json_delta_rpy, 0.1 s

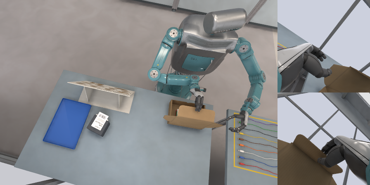R 559 -29 1125, 95 -1 -32, 32 0 95, 14, tips 15 32 124, 21 61 125, 5 60 125. L 601 201 1070, 33 -93 -18, -94 -34 -1, 42, tips 15 -19 124, 21 -75 125, 4 -76 125. Base. Camera 911 -371 2056, -39 -4 -92, -16 99 3

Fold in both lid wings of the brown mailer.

{"right": {"position": {"x": -12.5, "y": 0.9, "z": 7.1}, "rotation": {"roll": 0.1, "pitch": 0.7, "yaw": 0.0}, "grip": 0.36, "thumb": {"thumb_x": -0.5, "thumb_y": 0.5, "thumb_z": 1.1}, "index": {"index_x": 1.1, "index_y": -1.5, "index_z": 0.9}}, "left": {"grip": 0.44}}
